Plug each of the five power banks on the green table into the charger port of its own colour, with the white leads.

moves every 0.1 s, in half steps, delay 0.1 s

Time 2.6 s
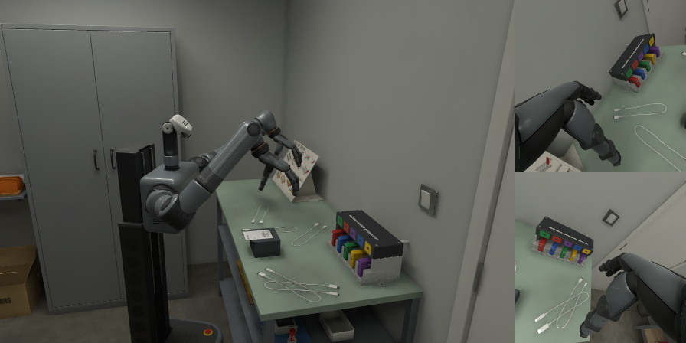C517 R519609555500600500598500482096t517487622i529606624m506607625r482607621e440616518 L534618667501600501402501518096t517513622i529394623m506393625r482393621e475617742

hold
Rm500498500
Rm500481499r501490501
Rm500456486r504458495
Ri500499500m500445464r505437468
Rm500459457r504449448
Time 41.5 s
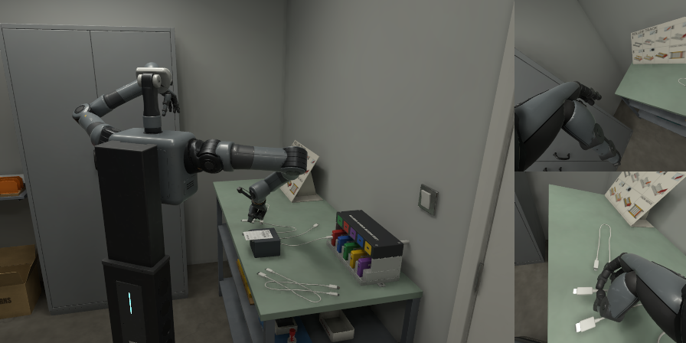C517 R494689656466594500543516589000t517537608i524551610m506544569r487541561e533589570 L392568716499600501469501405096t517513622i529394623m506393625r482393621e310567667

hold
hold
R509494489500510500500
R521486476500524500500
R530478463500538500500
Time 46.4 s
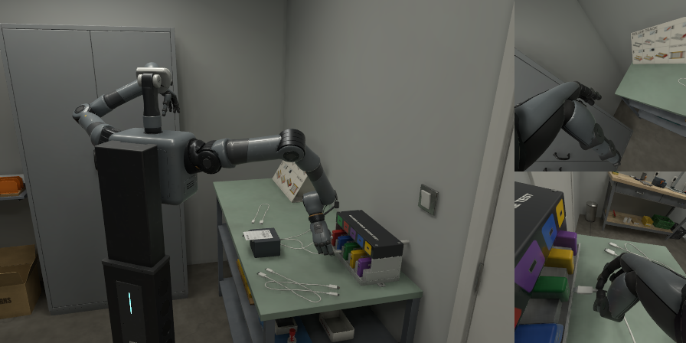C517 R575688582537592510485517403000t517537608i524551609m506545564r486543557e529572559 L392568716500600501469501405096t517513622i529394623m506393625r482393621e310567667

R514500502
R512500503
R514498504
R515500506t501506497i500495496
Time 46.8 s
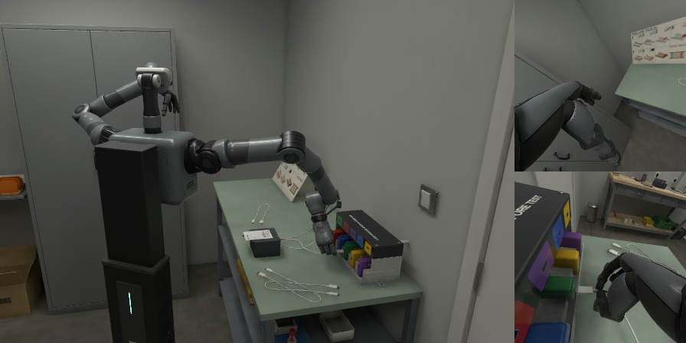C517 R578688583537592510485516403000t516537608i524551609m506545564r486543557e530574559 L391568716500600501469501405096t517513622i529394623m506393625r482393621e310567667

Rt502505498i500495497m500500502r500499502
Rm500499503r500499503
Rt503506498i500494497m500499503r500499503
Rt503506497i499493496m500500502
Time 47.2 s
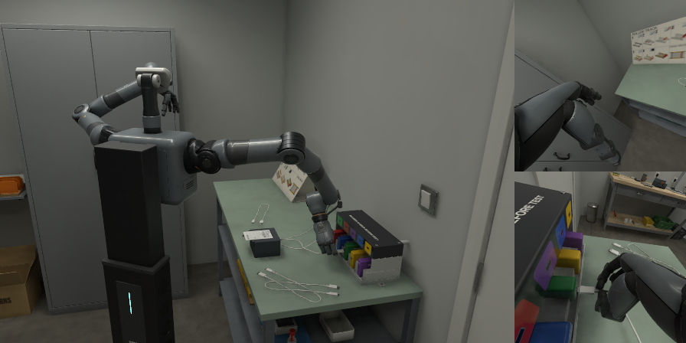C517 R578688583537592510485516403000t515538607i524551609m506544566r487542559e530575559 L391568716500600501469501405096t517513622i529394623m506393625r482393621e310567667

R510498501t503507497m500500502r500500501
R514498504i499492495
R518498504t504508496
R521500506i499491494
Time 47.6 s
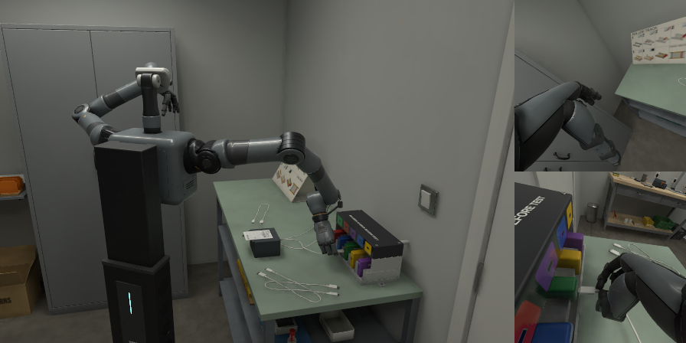C517 R579688583537592510485516403000t514539607i524551609m506544568r487542560e530575559 L391568716500600501469501405096t517513622i529394623m506393625r482393621e310567667

R523500507
R527500511t505509496i499490494m500500499
R529500511i499489493r500500499
R525500511502498500500t505510495m500500498 L508500503
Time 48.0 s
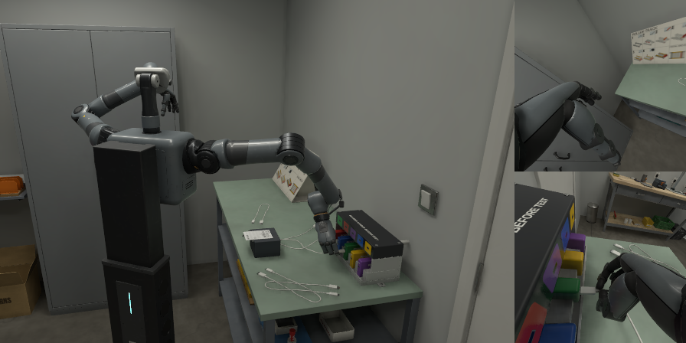C517 R580688583537593509484516403000t514540607i524552609m506544568r487542560e530576560 L391568715500600501469501405096t517513622i529394623m506393625r482393621e310567667

Ri499488492
R517500506
R511500505t506511494i499487491m500500499r500501499
R506500503
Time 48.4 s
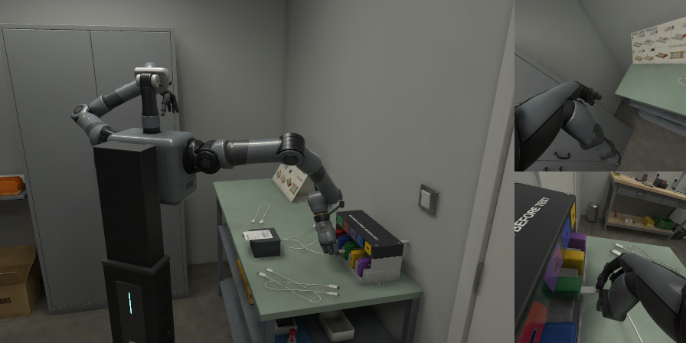C517 R580688583537592510485517403000t513540607i524552609m506544566r487542559e530575560 L391568715500600501469501405096t517513622i529394623m506393625r482393621e310567667

R500500500t506512493i499486490m500501499r500501499
R500500498 L504502500
R500500500500500500500t506513492i499485489m500501498r500500499
L500500500
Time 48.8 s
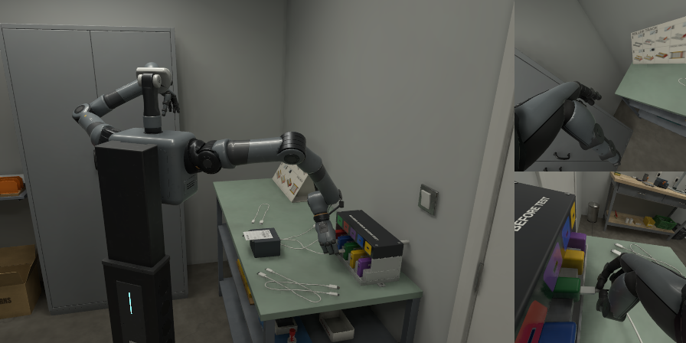C517 R580688583537592510485517402000t514540607i524551609m506545565r486543558e530575560 L391568716499600501469501405096t517513622i529394623m506393625r482393621e310567667

Rt506512493i499486490r500500499
Rt506513493r500500499
Rt505507496i499492494m500499502r500499501
Rt504496500i501505498m500498507r500498506
Rt503488501i501513500m500499507
Rt503487501i501515500m500500506r500499506
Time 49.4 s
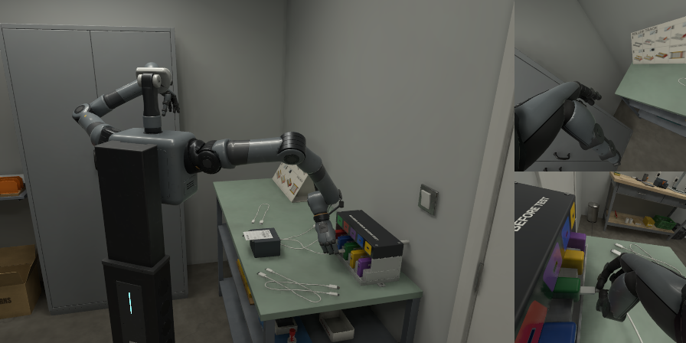C517 R580688583537592510485517403000t514539606i524552609m506544566r487541559e530575560 L392568716500600501469501405096t517513622i529394623m506393625r482393621e310567667

Rt501490501i501510501m500500506r500500505
Rt500496500m500500504r500500504
hold
R498498498
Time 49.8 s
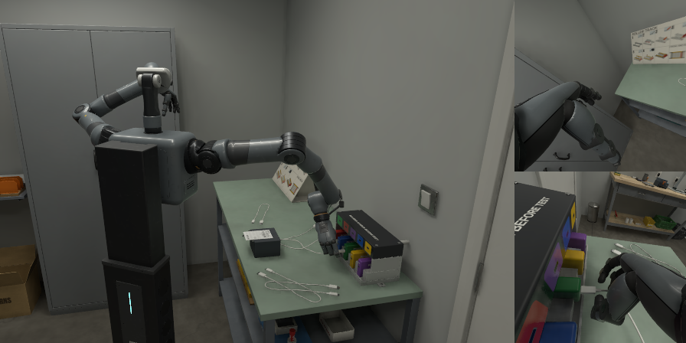C517 R580688583537592510485517403012t517527607i526566609m506544575r487541567e530575559 L392568716499600501469501405096t517513622i529394623m506393625r482393621e310567667

R490486497t500501500
R480474498
R467460506500506500500
R456454519500514500500
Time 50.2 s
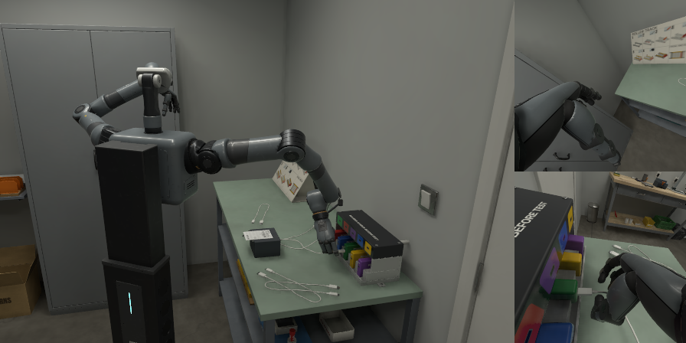C517 R577684583537592510485517403011t517527607i526566609m506544575r487541567e529569559 L392568716499600501469501405096t517513622i529394623m506393625r482393621e310567667

R444466550500530502500
R437486580500544502500
R435496597500550502500
R437498600500552502500e520566536
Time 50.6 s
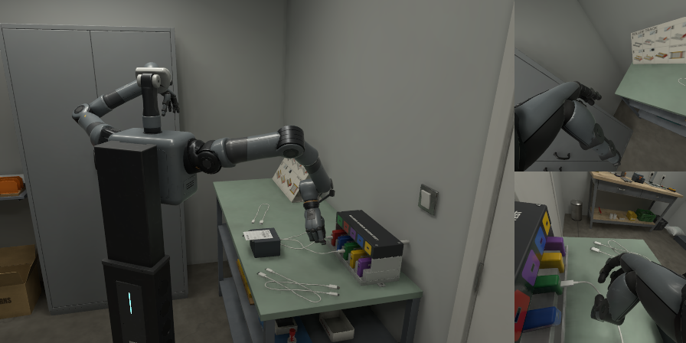C517 R566678592538592503466517408011t517527607i526566609m506544575r487541567e529571560 L391568715500600501469501405096t517513622i529394623m506393625r482393621e310567667

R435498597500552502500e517564546
R433498595500550502500
R431498595502550502500
R433500595502552500500
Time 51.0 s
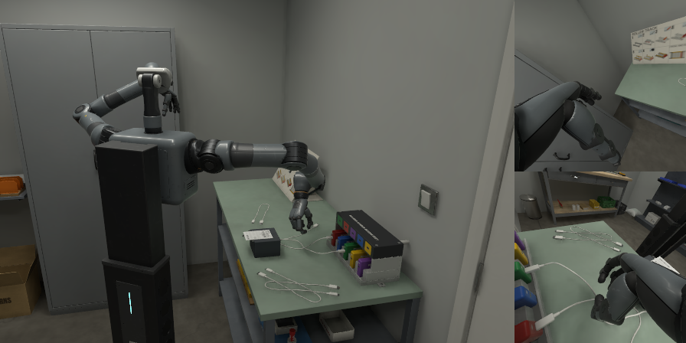C517 R550677616534593487430516431011t517527607i526566609m506544575r487541567e533588572 L392568716499600501469501405096t517513622i529394623m506393625r482393621e310567667

R435504595502552500500
R437508596502550500500
R437512594502550500500
R435514593502552500500
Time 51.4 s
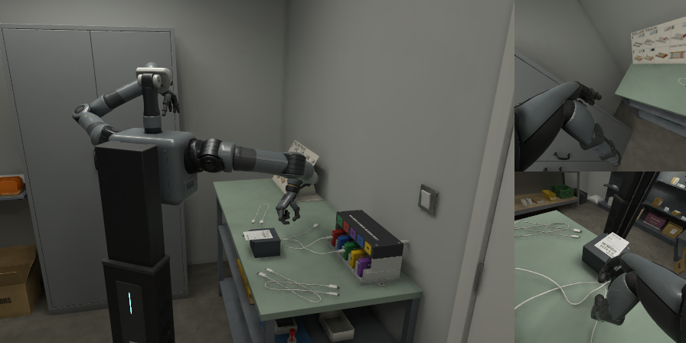C517 R535678636527593475409516462011t517527607i526566609m506544575r487541567e532600584 L392568716499600501469501405096t517513622i529394623m506393625r482393621e310567667

R437516594502552500500
R437518594502550500500
R438520592502550500500
R438524592504550500500
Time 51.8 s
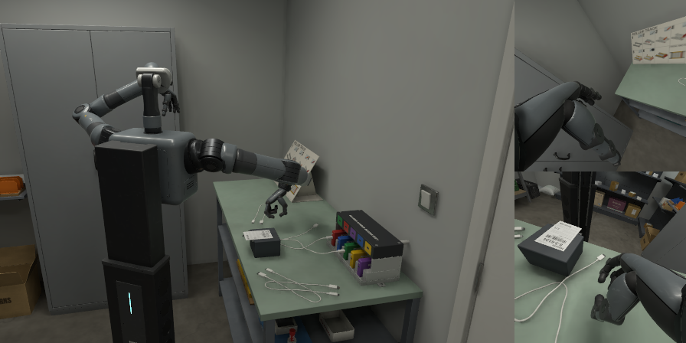C517 R521682656516593467401516499011t517527607i526566609m506544575r487541567e528609596 L392568716499600501469501405096t517513622i529394623m506393625r482393621e310567667

R440526592504550500500
R440526590502550500500
R442524584502548498500
R447524577504544498500
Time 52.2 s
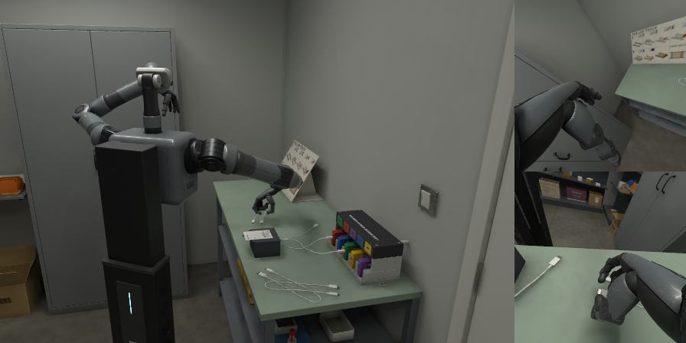C517 R507687675502593464408516535011t517527607i526566609m506544575r487541567e522616606 L392568716499600501469501405096t517513622i529394623m506393625r482393621e310567667

R459526564504536498500
R470528549502528498500
R483530528502516498500
R493526509
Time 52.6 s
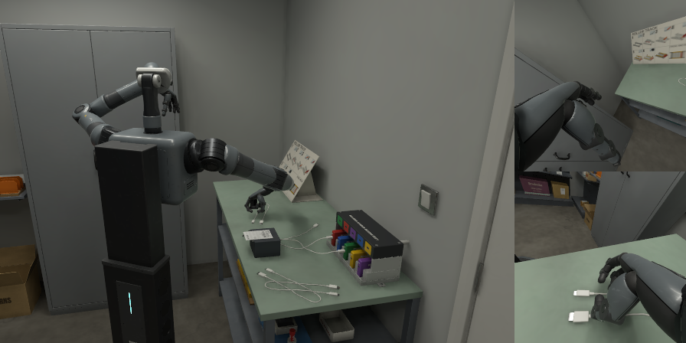C517 R498693688494594465419516557011t517527607i526566609m506544575r487541567e517620612 L392568716499600501469501405096t517513622i529394623m506393625r482393621e310567667

R500516500
R502508498
hold
R500500500
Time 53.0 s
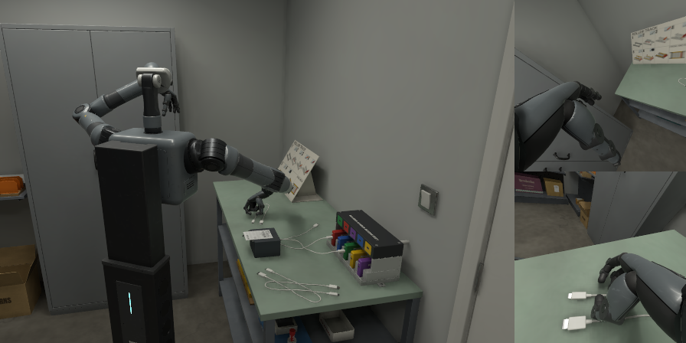C517 R497696688494594466420516558011t517527607i526566609m506544575r487541567e516620612 L392568716499600501469501405096t517513622i529394623m506393625r482393621e310567667

R500498500500502500500
hold
R500500500
R500502498
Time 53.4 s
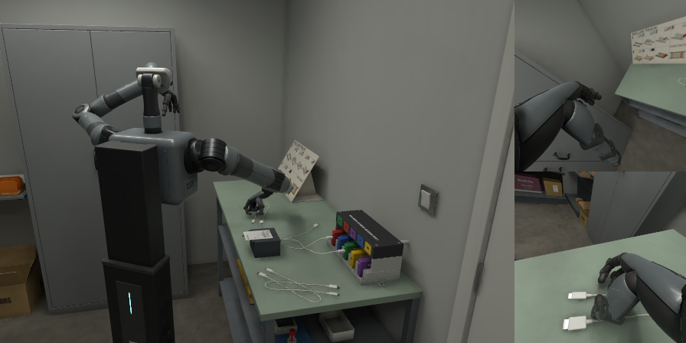C517 R497696688494594466420516558011t517527607i526566609m506544575r487541567e516620612 L392568716500600501469501405096t517513622i529394623m506393625r482393621e310567667

R497510490500502500500
R494518481500504500500
R496520483
R499520492
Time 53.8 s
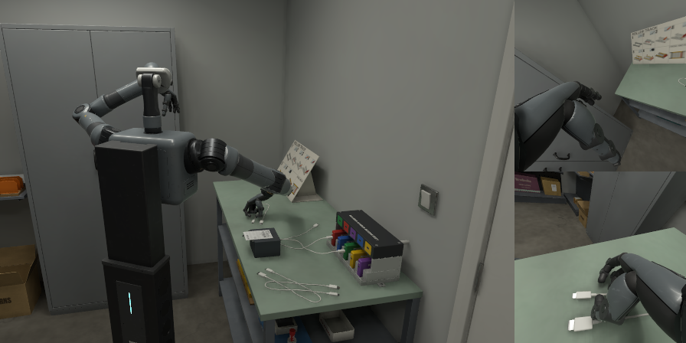C517 R496698686493594466421516560011t517527607i526566609m506544575r487541567e517621610 L392568716500600501469501405096t517513622i529394623m506393625r482393621e310567667

hold
R500504502
hold
Ri500499500
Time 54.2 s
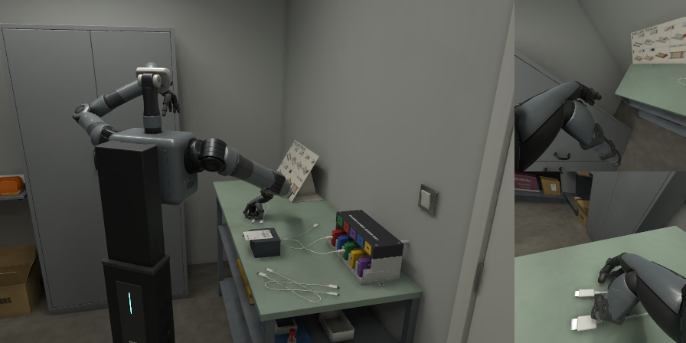C517 R496700686493594466421516560011t517527607i526566609m506544575r487541567e516622609 L392568716500600501469501405096t517513622i529394623m506393625r482393621e310567667

Rt500502500i500497500
Rt500504500i499495500
Rt500504500
Ri499495500
Rt500502500i499495500
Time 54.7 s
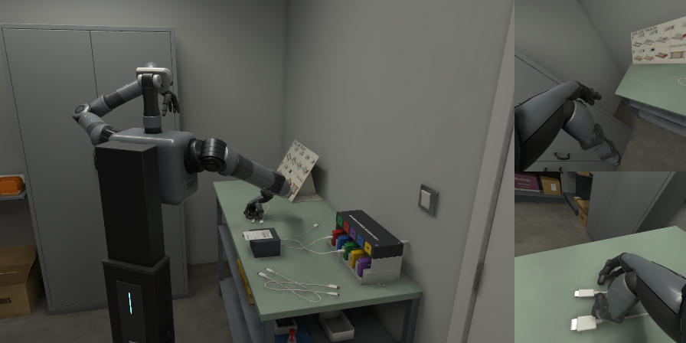C517 R496700686493594466421516560005t517531608i525561609m506544575r487541567e516622609 L392568716499600501469501405096t517513622i529394623m506393625r482393621e310567667

Ri499495500
Rt500502500i499495500
Rt500503500i499495500
Rt500504500i499495500
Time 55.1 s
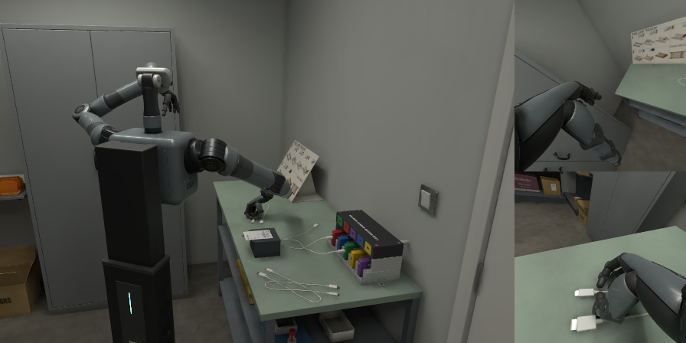C517 R496700686493594466421516560000t517533608i525554609m506544575r487541567e516622609 L392568716500600501469501405096t517513622i529394623m506393625r482393621e310567667

Rt500504500
Rt500504500
R500492500t501502498i500498498r500500499
R500480498t501507496i499493495m500500497r500500497
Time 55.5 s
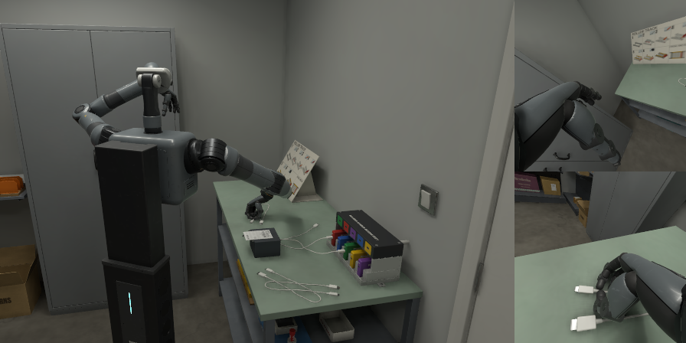C517 R496700686493594466421516560000t517536608i524551609m506544575r487541567e516622609 L392568716500600501469501405096t517513622i529394623m506393625r482393621e310567667

R500466500t502511494i499489493
R500458500t502512494i499488493m500500497r500500497
R500454500m500500497r500500497
R500458498t503512494m500500497r500500497
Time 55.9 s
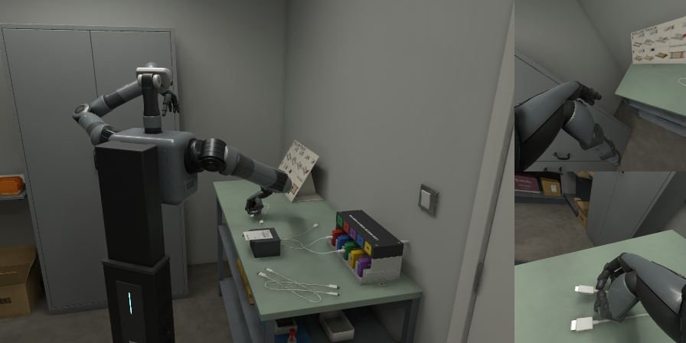C517 R496693686493594467421516560000t516537608i524550609m506544572r487541563e519620608 L392568716500600501469501405096t517513622i529394623m506393625r482393621e310567667

R500474498t503513494i499488492m500500497r500500497
Rt503513493m500500497r500500497
R500500500t503514493i499488491m500500497
Ri499487490m500500497r500501497
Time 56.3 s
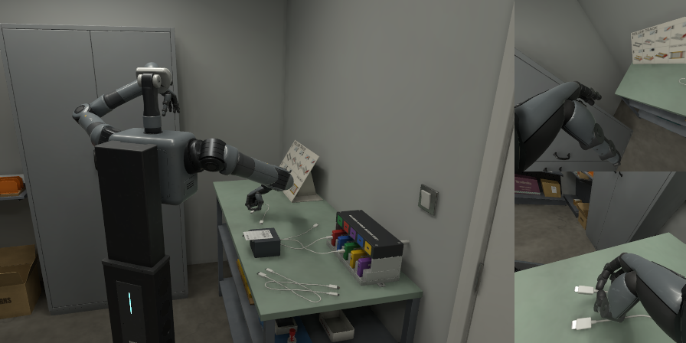C517 R496688686493594466421516560000t516537608i524550609m506544567r487541559e521617607 L392568716500600501469501405096t517513622i529394623m506393625r482393621e310567667

Rt503515492m500500497
hold
R502500496500498500500i499486490m500501498r500501499
R512496483502488500500t504515492
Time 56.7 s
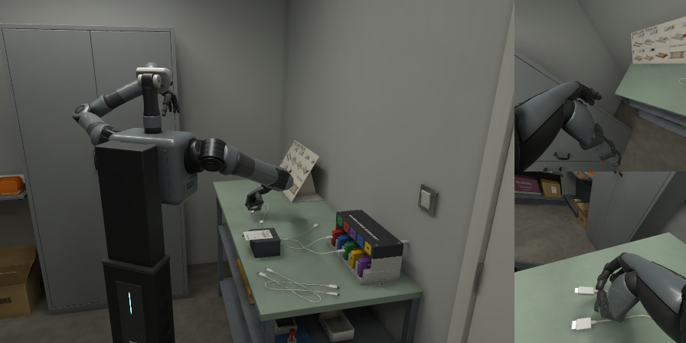C517 R497688685493594466421516559000t516537608i524550609m506544564r487542557e521617607 L392568716500600501469501405096t517513622i529394623m506393625r482393621e310567667

R524490464502478500500t504516491i499486489
R536486446502466500500
R546482431502456500500i499485489
R553480423502450502500
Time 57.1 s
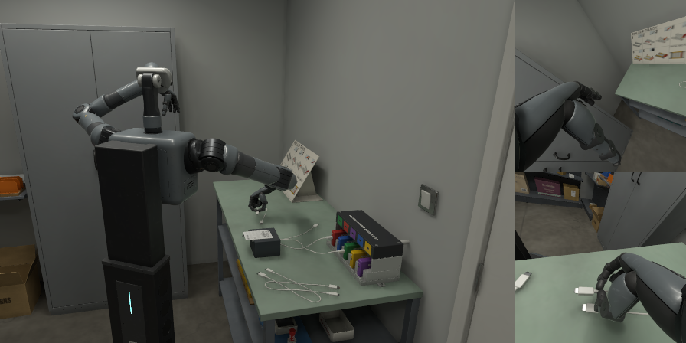C517 R504686675501595468409515539000t516537608i524550609m506545563r486542557e524614601 L392568716500600501469501405096t517513622i529394623m506393625r482393621e310567667

R553480421502448502500
R553480419502448502500
R555482420500448502500
R555484420500448502500
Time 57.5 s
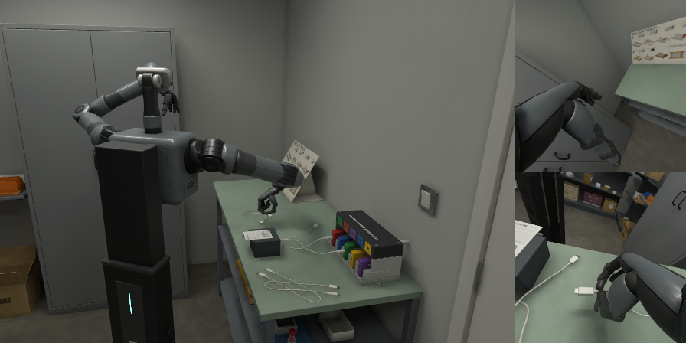C517 R517682658512595472401513502000t516537608i524550609m506545563r486542557e529608593 L392568716500600501469501405096t517513622i529394623m506393625r482393621e310567667

R555486420500448502500
R555490420500448502500
R555492418500448502500
R555496418500448502500
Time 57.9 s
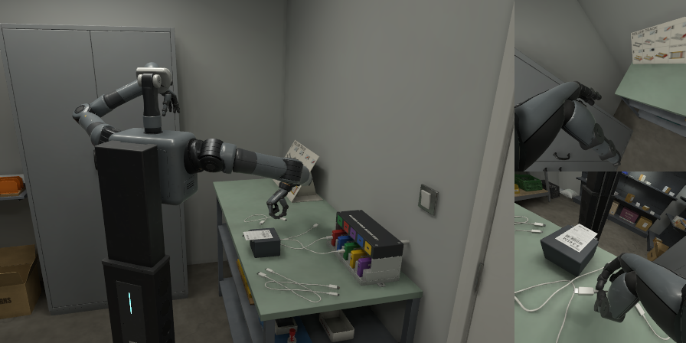C517 R529679641520596480407512465000t516537608i524550609m506545563r486542557e532601584 L392568716500600501469501405096t517513622i529394623m506393625r482393621e310567667

R555498420500448504500
R555500420500448504500
R555502420500448502500
R555506420500448502500
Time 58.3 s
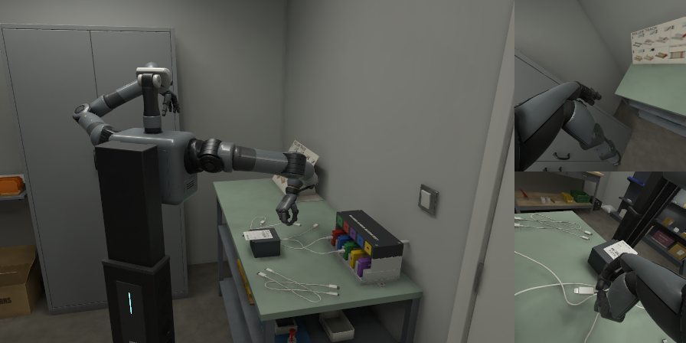C517 R540679626523596487424510435000t516537608i524550609m506545563r486542557e533595577 L392568716500600501469501405096t517513622i529394623m506393625r482393621e310567667

R555508420498448502500
R557510420498448502500
R557510422498450504500
R553510425498452504500
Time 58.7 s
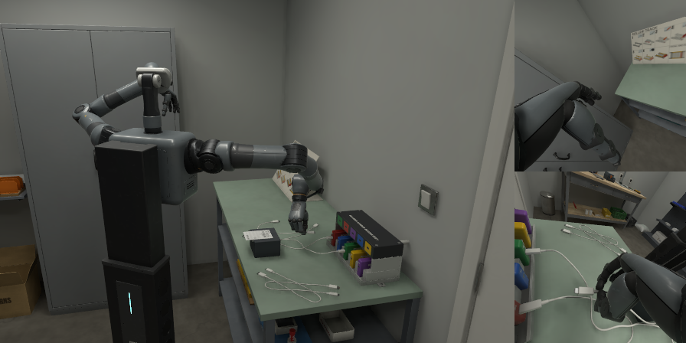C517 R554681607524597497458508409000t516537608i524550609m506545563r486542557e533583566 L392568716500600501469501405096t517513622i529394623m506393625r482393621e310567667

R550510431498456502500
R550514451500466500500
R548518469500478500500
R538520486498488500500
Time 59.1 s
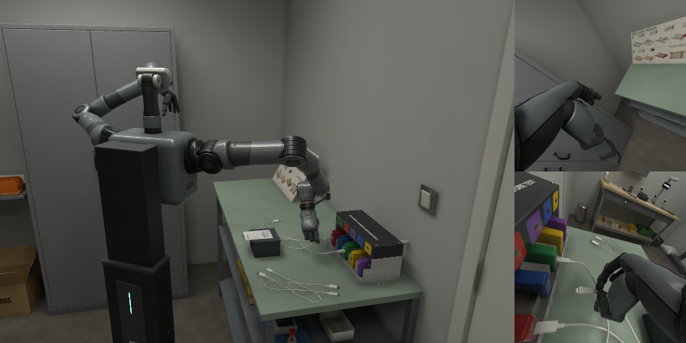C517 R565684596523597503483507402000t516537608i524550609m506545563r486542557e531578563 L391568715500600501469501405096t517513622i529394623m506393625r482393621e310567667

R524518499
R512510503500500500500
R504502502
hold
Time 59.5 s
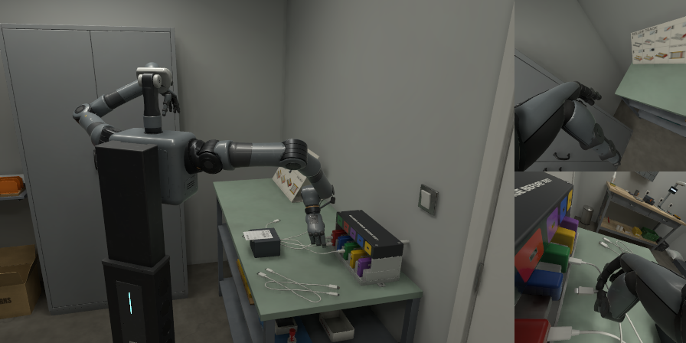C517 R569687596523597503485506401000t516537608i524550609m506545563r486542557e532581563 L392568716499600501469501405096t517513622i529394623m506393625r482393621e310567667

hold
hold
hold
R508502501494504499500
R512502501488508499500
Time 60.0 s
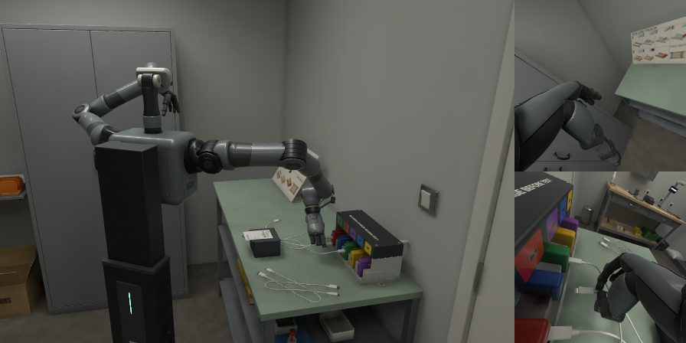C517 R569687596523597502485506401000t516537608i524550609m506545563r486542557e532582564 L392568716499600501469501405096t517513622i529394623m506393625r482393621e310567667

R516502502488508499500
R518502502488508499500
R516502504
R514500504
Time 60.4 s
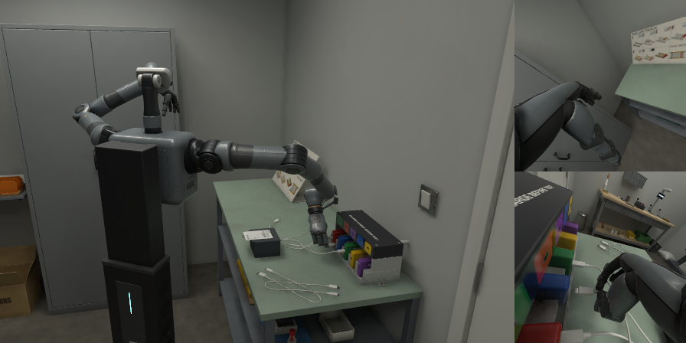C517 R572687596524597492479497402000t516537608i524550609m506545563r486542557e533588568 L392568716500600501469501405096t517513622i529394623m506393625r482393621e310567667

R512498501
R512498503500500500500
R514500504
R516500504
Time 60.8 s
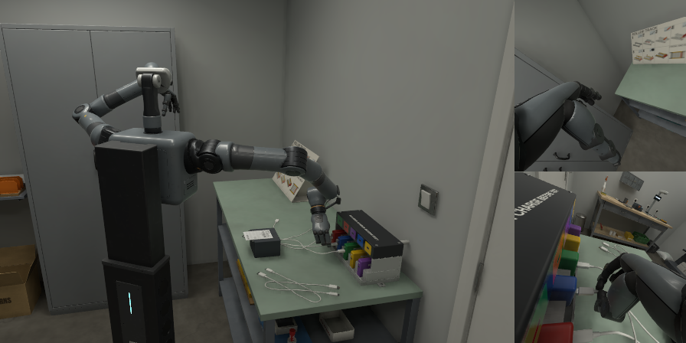C517 R574687597523597492479497402000t516537608i524550609m506545563r486542557e533589569 L391568715500600501469501405096t517513622i529394623m506393625r482393621e310567667

R514500504
hold
hold
hold
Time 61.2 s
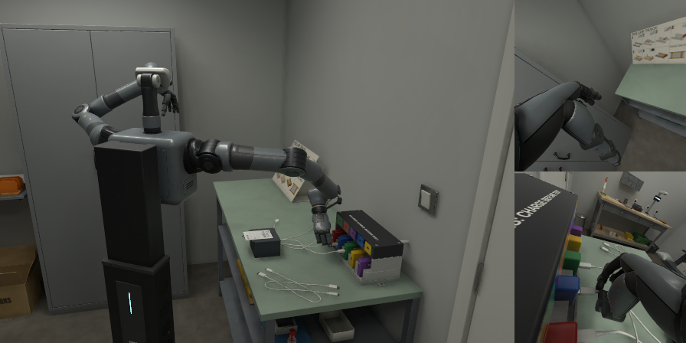C517 R575687597523597492479497402000t514538607i524550610m506545563r486542557e533589569 L391568715500600501469501405096t517513622i529394623m506393625r482393621e310567667

R513500506506498497500
R515502506513498495500
R517500506513498495500
R521500506510498497500 L504500500
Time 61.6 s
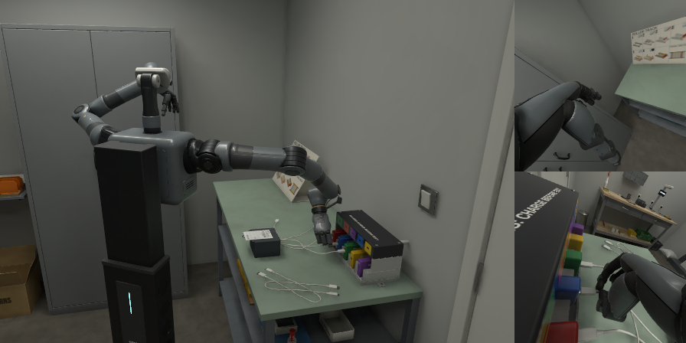C517 R576687597525597498479503402000t513539607i524550610m506545563r486542557e533588567 L391568715500600501469501405096t517513622i529394623m506393625r482393621e310567667

R525500509
R525500509
hold
hold
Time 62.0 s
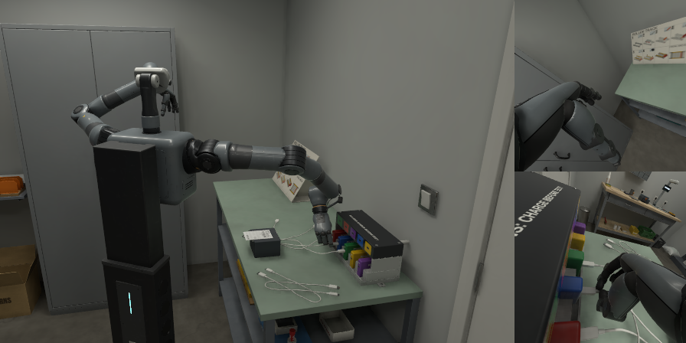C517 R576687598525597499480505402000t513539607i524550610m506545563r486542557e533588567 L390568715500600501469501405096t517513622i529394623m506393625r482393621e310567667

R520502504
R514500504
R508500501
R502500500
